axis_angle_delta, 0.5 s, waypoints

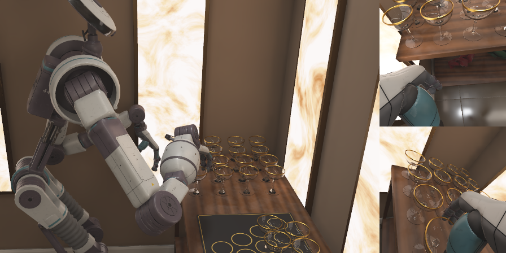R 543 -76 825, 1 0 -100, 84 54 1, 89, tips 21 6 153, 30 116 155, 6 115 155. L 365 209 747, -42 -26 -87, -89 -8 46, 119, tips 21 14 152, 30 -130 154, 6 -130 154. Base. Camera -86 -1654 1732, 32 87 -38, 94 -33 4

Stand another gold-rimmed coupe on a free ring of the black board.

right position: -0.1 0.0 0.1; rotation: 0.75 -0.55 0.36 0.1; gripper: 7.7; thumb: 0.0 0.0 0.0; index: 0.0 -0.9 0.0; middle: 0.0 -1.2 0.0
left position: 0.0 0.0 0.0; index: 0.0 0.0 0.0; middle: 0.0 0.0 0.0
